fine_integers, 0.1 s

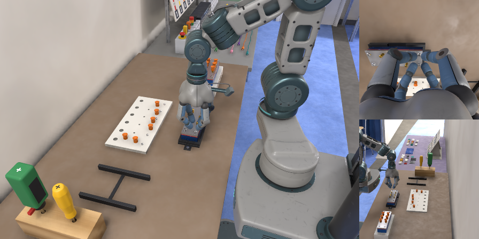R 345 -97 94, 0 -1 -100, 66 75 -1, 20, tips 0 -19 157, 20 0 158, 0 20 158, -19 0 157. Base. Camera 164 562 654, 26 -73 -63, -94 -33 -1
34495,-9676,9369,-11069,-29383,112,2005,0,-1941,15733,1968,0,15752,0,1964,15787,-1920,0,15733,0,0,0

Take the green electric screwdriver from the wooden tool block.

36620,-6317,10800,-10182,-29768,-361,5593,0,-3815,15729,3831,0,15755,0,3855,15786,-3809,0,15732,-4,0,2
